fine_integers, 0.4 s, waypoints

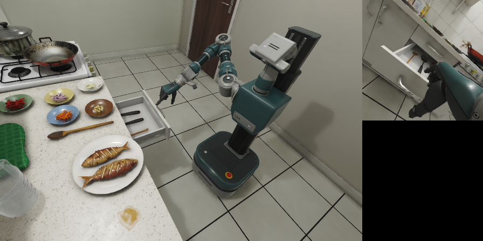R 313 -388 95, 33 -1 -94, 94 -4 33, 71, tips 15 -12 123, 15 105 124, 6 43 74, -10 40 66, -21 39 60. Camera 809 250 783, -51 -49 -71, -77 62 12
31252,-38773,9494,20794,19938,3420,7130,1463,-1191,12269,1534,10541,12381,601,4338,7429,-976,4031,6637,-2121,3913,6008

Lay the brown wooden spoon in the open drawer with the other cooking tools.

33914,-39717,9516,21177,19200,4237,4955,1478,576,12112,1435,9394,12498,595,4314,7481,-993,3997,6697,-2111,3880,5966
